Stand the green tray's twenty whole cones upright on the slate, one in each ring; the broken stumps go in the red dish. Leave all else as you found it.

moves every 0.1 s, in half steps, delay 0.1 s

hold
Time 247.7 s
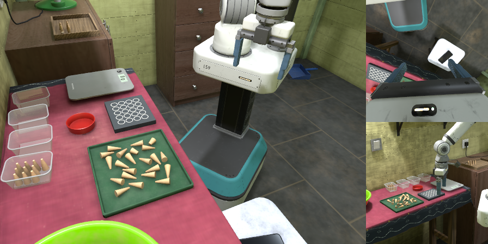C538 R553578407500600500585500447110e552462481

E508509
E525527
E542545
E545548
hold
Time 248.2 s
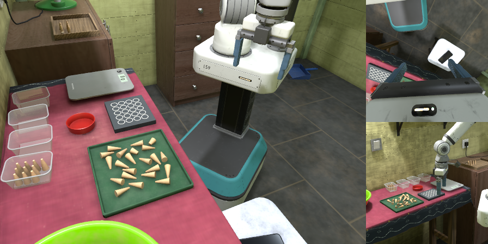C538 R553578407500600500585500447110e552462481

hold
hold
hold
hold
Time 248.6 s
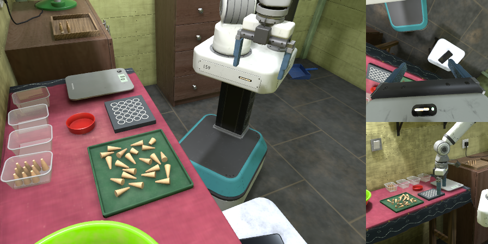C538 R553578407500600500585500447110e552462481

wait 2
R500496500
R500486500e500486500
R500470500e500470500
R500454500e501456502
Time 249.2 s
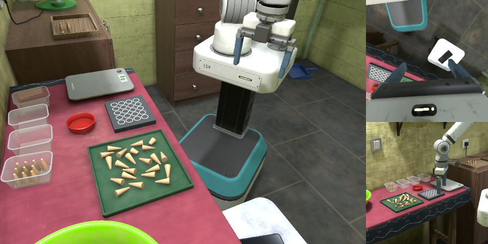C538 R553576407500600500585500447110e552462481

R500446500e501454506
R500446500e500454504
R500450500e499454503
R500456500e500454500
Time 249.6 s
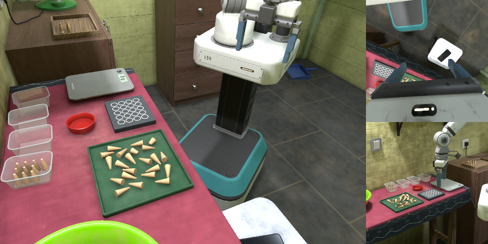C538 R553566407500600500585500447110e551453482

R500458500e501456497
R500468500e500458491
R500482500e500470491
hold
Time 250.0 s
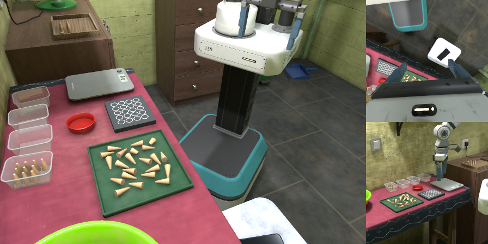C538 R553558407500600500585500447110e551444482

hold
hold
R500498500
hold
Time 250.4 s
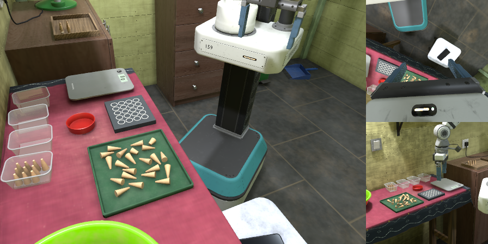C538 R553558407500600500585500447110e552442481

B500500496
B500500484
B500500464
R498500501 B500500443
B499500425
R497500499 B499500416
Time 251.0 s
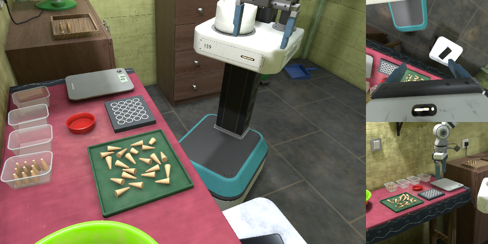C538 R547558407500600500582500443110e550442481

B499500416
B500499424
R498500501 B500499442
B502499459
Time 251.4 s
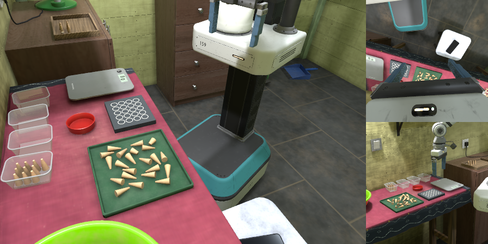C538 R530558410500600500571500430110e545442483

R503500500 B511498464
B523497455
B533497445
R496500498 B535499443
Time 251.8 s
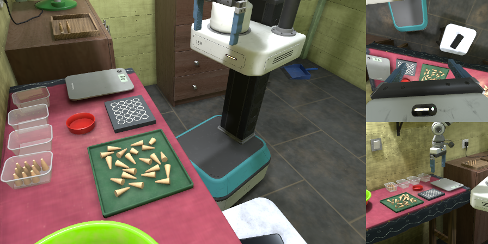C538 R519558411500600499566500425110e540442482

B530499447
B517499461
R501500501
hold
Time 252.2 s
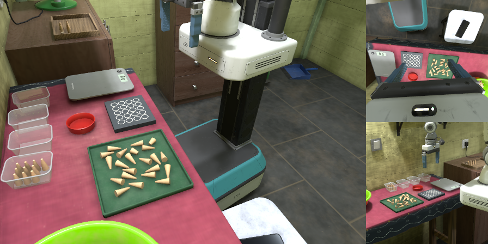C538 R499558407500600500557500418110e528442476

R506498502
hold
hold
hold
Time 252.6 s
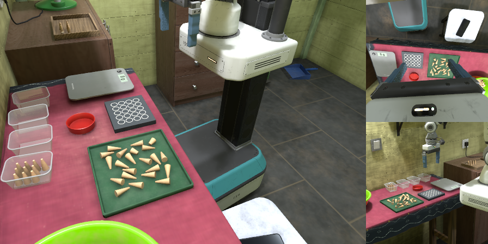C538 R499558408500600500556500417110e528442476

R501504490506512500460 B500500500
R498514475515526497460
R496538449533550499460
R495562432547570503460
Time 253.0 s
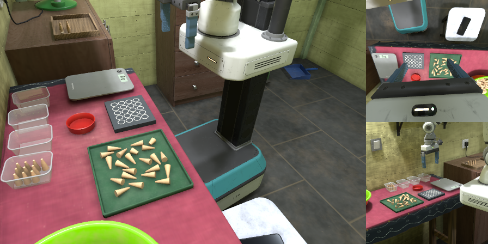C538 R499559406501600504550503413100e527443471

R494578421552582513460
R493584418553584524460
R495584422550580534460
R495588422546578542460
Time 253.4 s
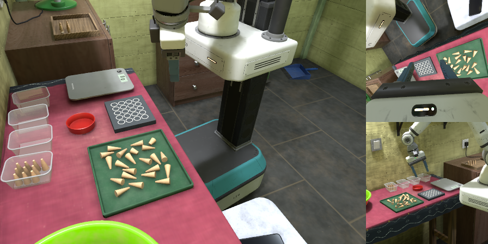C538 R498573391504593536499536407064e518458438

R495588422541574551463
R494588424537570558500
R494588424531568566500
R495588425527566570500
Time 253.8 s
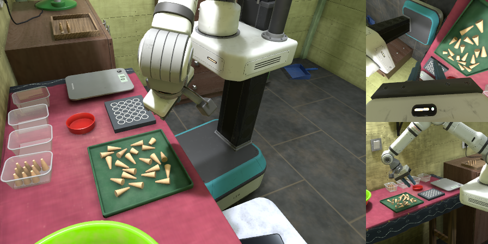C538 R497590376501579562441550436028e515487411

R496584431520562575500
R497578439516558574500
R497558458510544559500
R497538476506528539500
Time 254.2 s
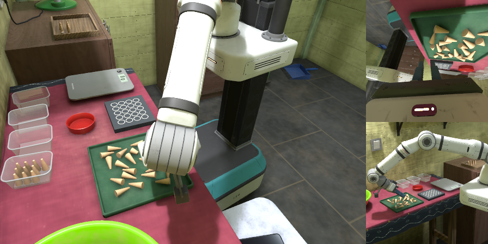C538 R497607362495566575404517477018e516520396

R498516490502514520500
R500506497
hold
hold
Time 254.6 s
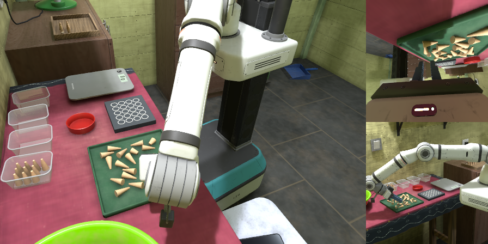C538 R496613359493563577400500491018e516532394

hold
hold
R502516501
R503530505499498502500
R503536505
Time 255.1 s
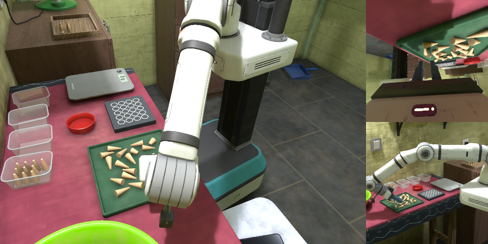C538 R496614359493563577400500491018e516532394

R502526501
R500522500
R500518500
R500514500
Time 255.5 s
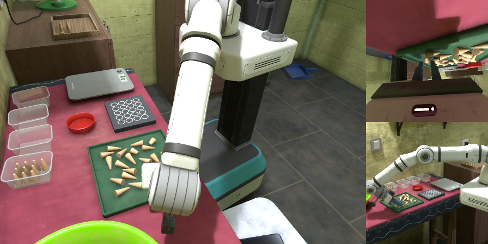C538 R496620359492564577400499490018e516536394

R500510500
R500506500
R500502500498500499492
hold
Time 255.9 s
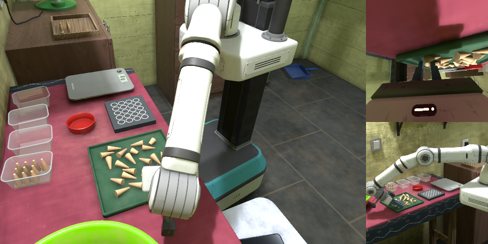C538 R496622359492564577400500490018e516538394

hold
hold
R500498500500500500497
R500486500
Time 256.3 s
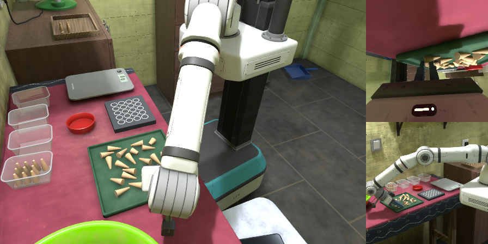C538 R496622359493564576400500490010e516538394

R499476502501498498500
R499474504501488496500
R495480509503472490500
R489478522511446478500
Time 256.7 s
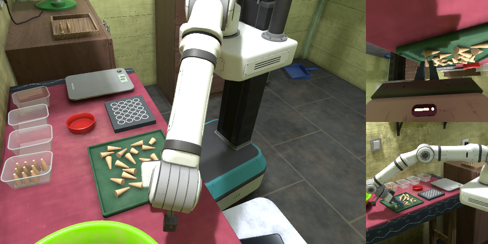C538 R496618360490564576401502485010e516534394

R479478537520424467500
R473480548529414459500
R471484549535414459500
R470488551541418458500
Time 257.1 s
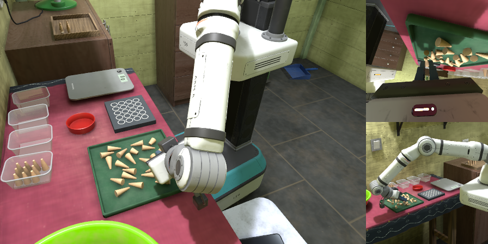C538 R492614367465557574424529442010e521522395

R472490552543420458500
R470492553549424458500
R469494552552428458500
R469496552556430459500
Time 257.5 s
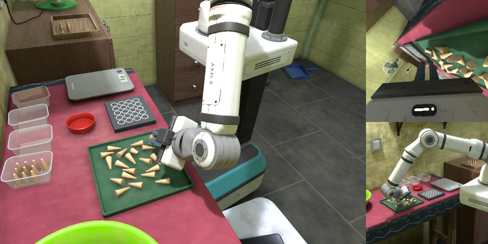C538 R486612378442549565476565428010e525511397

R469496552556434459500
R470496553558436460500
R469496552558440460500
R469498552559442461500
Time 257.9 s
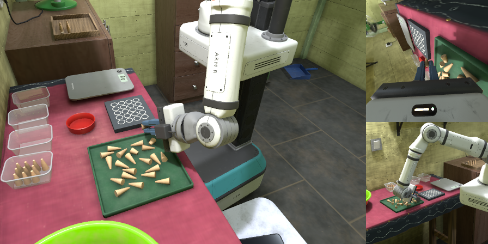C538 R479612388427544552525588460010e526504400

R469498552559444461500
R469498552559446461500
R469500552558448460500
R469502552556450461500
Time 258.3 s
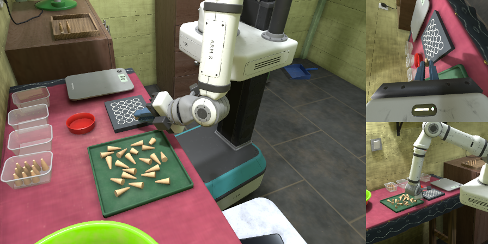C538 R473612399421546541555583513010e524497403

R469502552555452463500
R469502552554454464500
R467502551552456463500
R467506551550456463500
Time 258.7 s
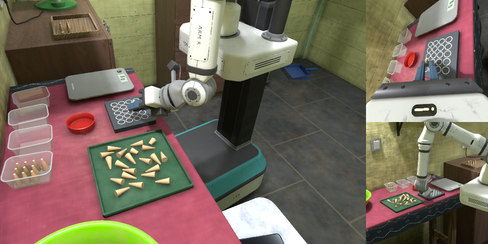C538 R467612409421552533560553560010e518491407

R467506548547458464500
R468510547544458464500
R471510541540458466500
R478510529530466473500
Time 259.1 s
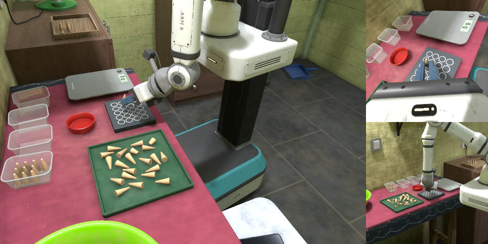C538 R460614419427562529546515587010e508486413

R486508514519478484500
R493504505509490492500
hold
R500500500
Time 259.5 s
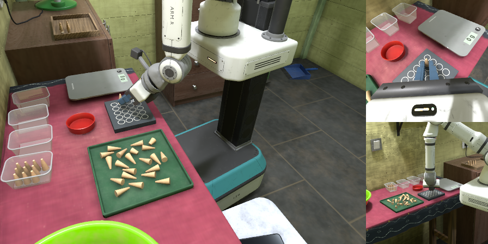C538 R457615421430566526534499594010e503484416

hold
hold
R488506505
R475510511
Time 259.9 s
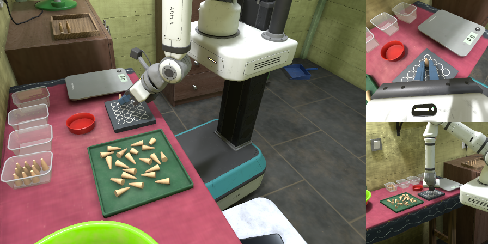C538 R457615421430566526535499594010e503484416

R470514514
R472514511
R481512507
R489510504
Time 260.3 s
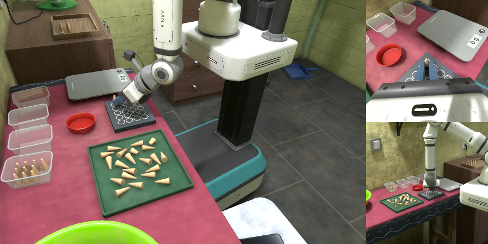C538 R452618424430566526535499594010e498487417

R496506502
R500504500501500498509
R500504500501500498500
hold
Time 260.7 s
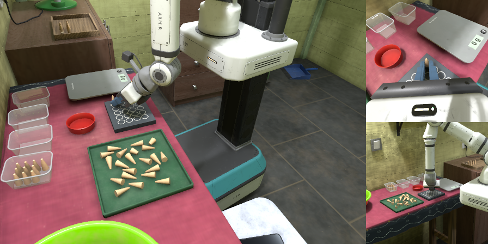C538 R451619424430566527535499594011e496488417

hold
R503498500
R510490498
R516482493
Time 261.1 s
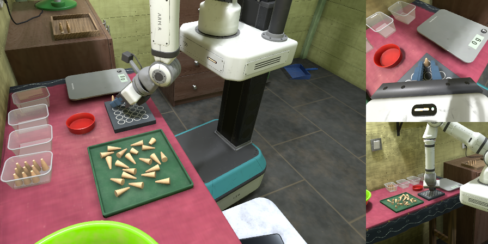C538 R451619424430566527535499594019e496488417

R521480484495498496500
R527486471486494488500
R539490442468488470500
R555490413452486451500
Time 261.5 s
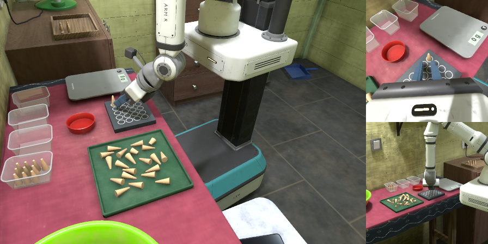C538 R456616420433571521532503595019e500483418

R565490393442492435500
R567494384441498424500
R567496381448508416500
R567496384455514414500
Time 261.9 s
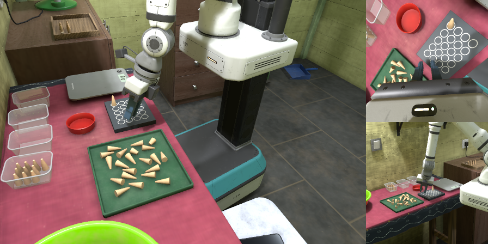C538 R468615398471595486534524591019e500471430

R567494378465506415500
R565496377472488416500
R564500379484468420500
R563502380491454424500
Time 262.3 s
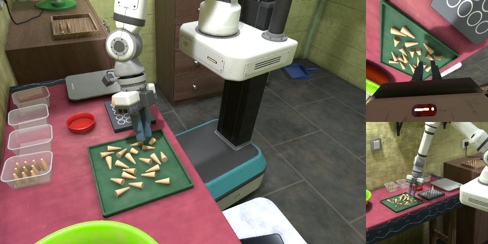C538 R482614375526591467547518586019e492476430

R559504390499442436500
R553508403506438447500
R541510430509448465500
R526512457508462481500
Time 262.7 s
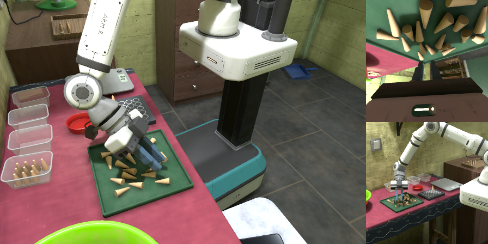C538 R493615354569571488514503599019e486500416

R513506479504480493500
hold
R501502498
hold
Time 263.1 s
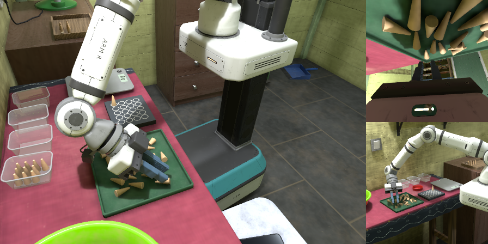C538 R496616350574568499502500600019e487512409

hold
R499508502500500497500
R499518502
R499524502
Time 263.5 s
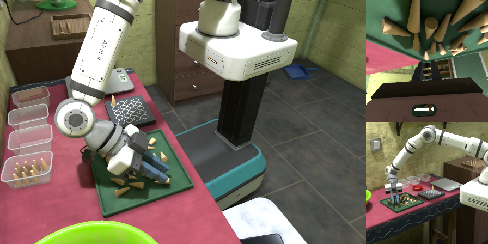C538 R496617350574567499502500600019e486513409

R500520500
R500516500
R500510500
R500506500
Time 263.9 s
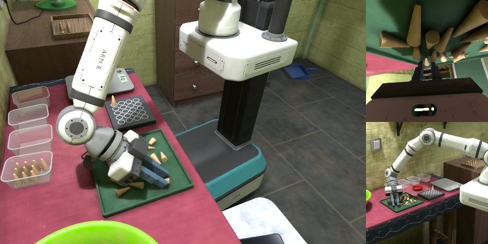C538 R495621350575567499502500600019e486517408

R500502500500500500490
hold
hold
hold
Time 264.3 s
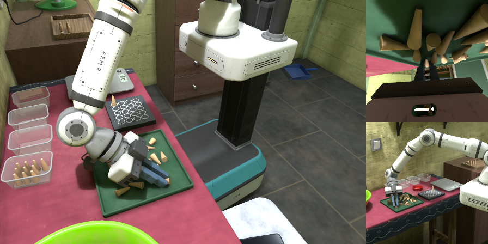C538 R495622350575567499502500600011e485518408

R500498500
R500488500
R500476503500502500500
R497468510497510503500
R491470523495522509500
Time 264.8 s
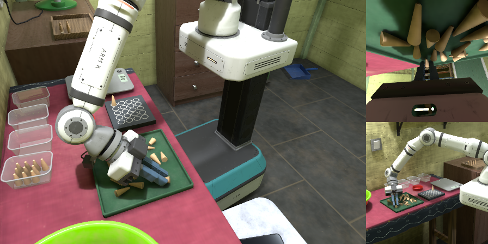C538 R495620350575567499502500600011e486516409

R480472551493540520500
R469476579494556532500
R460478603497562547500
R457484616503560558500
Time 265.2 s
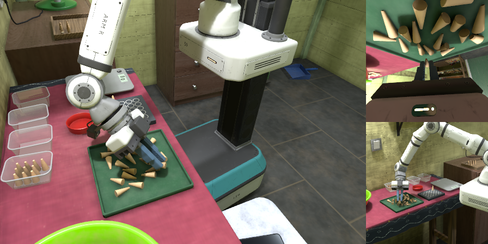C538 R492615359563575478527506596011e486495418

R453490623513548569500
R452496624522532576500
R452498624528512581500
R453502623535494582500
